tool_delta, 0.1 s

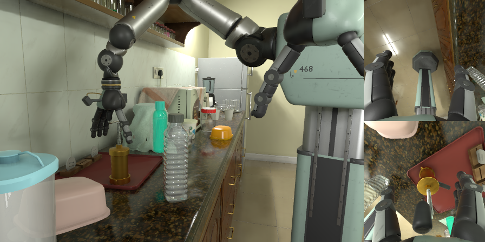R -218 181 836, 1 100 1, -79 0 61, 126, tips 0 -75 145, 23 74 147, 0 74 147, -23 74 147. L 174 40 344, 0 100 0, -79 0 61, 126, tips 0 76 145, 23 -74 147, 0 -74 147, -23 -74 147. Base. Camera 1191, 0 16 99, 100 -1 0

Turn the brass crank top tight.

R501500515500500499499t500500500i500500500m500500500r500500500 L500501500500500500500 B500500500
